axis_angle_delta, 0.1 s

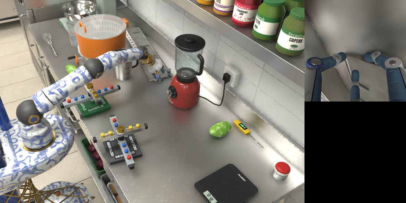R 836 143 29, 61 0 -79, -54 73 -42, 42, tips 0 -29 146, 24 15 146, -25 15 147. Base. Camera 27 -1113 1107, 38 65 -65, 87 -49 2

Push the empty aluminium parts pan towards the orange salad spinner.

position: 0.0 0.0 0.0; rotation: 0.52 0.58 -0.63 0.1; gripper: 4.3; thumb: 0.0 0.0 0.0; index: 0.0 0.3 0.0; middle: 0.0 0.0 0.0
base: 0.0 0.0 0.0
